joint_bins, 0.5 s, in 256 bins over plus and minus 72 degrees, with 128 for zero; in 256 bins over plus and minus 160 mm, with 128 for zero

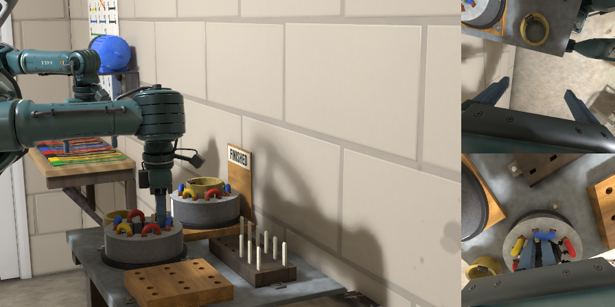R joints 93 23 -103 101 90 -77 -88, 427 -50 927, 1 0 -100, -25 -97 0, 13. L joints 118 68 -108 128 -78 91 -32, 348 269 1047, 2 1 -100, -100 0 -2, 110. Torso joints 413. Base. Camera -1 -1438 1367, 39 90 -20, 92 -40 -2

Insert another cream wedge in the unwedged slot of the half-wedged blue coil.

134 131 134 129 135 121 123 46 128 128 128 128 128 128 128 255 128 128 128 128
